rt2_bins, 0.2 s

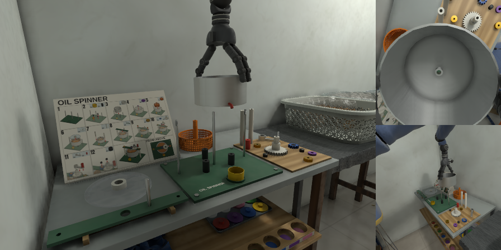R 789 -171 315, 2 -1 -100, -100 7 -2, 152, tips 0 -105 168, 15 103 169, -15 103 170. Base. Camera 348 505 353, 65 -72 -25, -75 -66 -4

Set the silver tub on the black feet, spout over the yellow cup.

0 121 156 128 128 128 156 0 128 128 128 128 128 128 128 128 128 128 128 128
